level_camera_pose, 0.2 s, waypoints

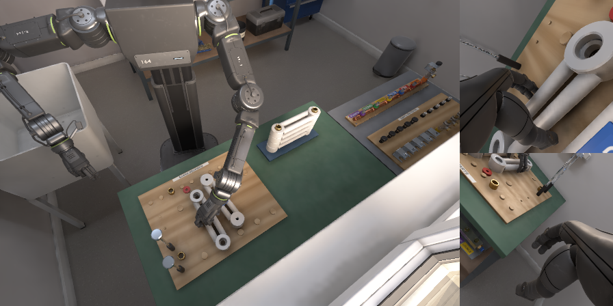R -494 732 386, 0 100 0, 68 0 -73, 54, tips 12 6 104, 20 73 106, 5 72 105, -9 34 56, -18 33 50. L -59 833 244, 11 98 -18, 85 0 53, 59, tips 13 -4 104, 20 -74 105, 5 -76 105, -8 -34 56, -18 -33 50. Base. Camera 1642, 2 84 54, 100 -2 0
R377683347500600500568500427054t500500500i500500500m500500500r500500500l500500500 L485708311511598482585500553059t500500500i500500500m500500500r500500500l500500500 B500500500

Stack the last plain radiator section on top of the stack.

Rt500501500 L485708311511598482585500553049t500494500i500506500m500505500
